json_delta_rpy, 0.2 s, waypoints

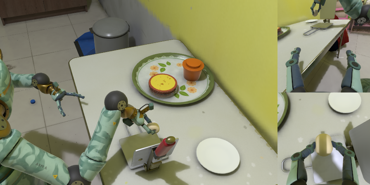R 569 -194 88, 63 -11 -77, -15 -99 1, 22, tips 0 -17 96, 0 16 96. L 355 49 36, 54 -82 -19, -84 -52 -16, 83, tips 0 50 96, 0 -49 97. Camera 304 -750 795, 27 69 -67, 93 -36 1

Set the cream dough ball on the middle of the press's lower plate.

{"right": {"position": {"x": -25.5, "y": -5.8, "z": -20.1}, "rotation": {"roll": 1.1, "pitch": 2.8, "yaw": 2.5}, "grip": 0.21, "thumb": {"thumb_x": 0.0, "thumb_y": 1.2, "thumb_z": 0.0}, "index": {"index_x": 0.0, "index_y": -2.1, "index_z": 0.1}}, "left": {"position": {"x": 0.1, "y": -0.1, "z": -0.1}}}
